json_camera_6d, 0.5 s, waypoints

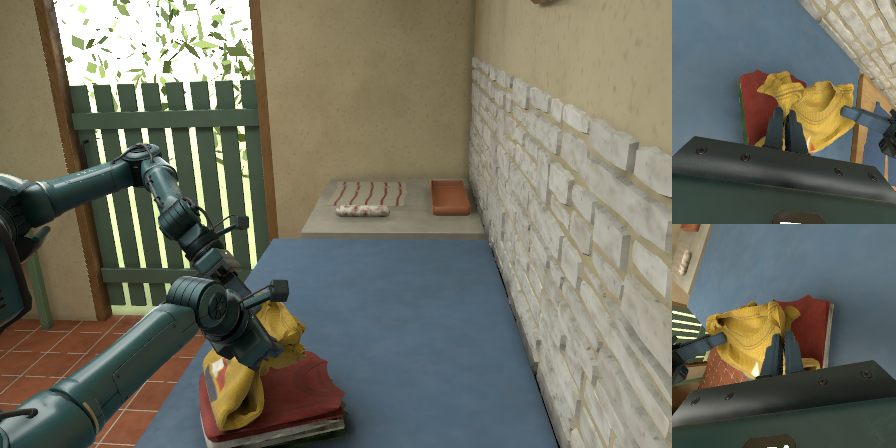R -100 193 896, 37 45 81, 56 59 -58, 5. L -148 148 1032, 67 74 -8, -3 -8 -100, 5. Base. Camera 1449, -4 -95 -32
{"right": {"position": [-0.100, 0.193, 0.896], "rotation": [0.743, -0.669, 0.030, 0.558, 0.593, -0.580], "gripper": 0.005}, "left": {"position": [-0.148, 0.148, 1.032], "rotation": [0.743, -0.668, 0.032, -0.028, -0.080, -0.996], "gripper": 0.005}, "base": [0.000, 0.000, 0.000]}

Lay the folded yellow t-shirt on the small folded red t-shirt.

{"right": {"position": [-0.056, 0.228, 0.919], "rotation": [0.777, -0.627, 0.055, 0.553, 0.638, -0.535], "gripper": 0.003}, "left": {"position": [-0.106, 0.182, 1.059], "rotation": [0.775, -0.629, 0.055, -0.046, -0.143, -0.989], "gripper": 0.003}, "base": [0.000, 0.000, 0.000]}
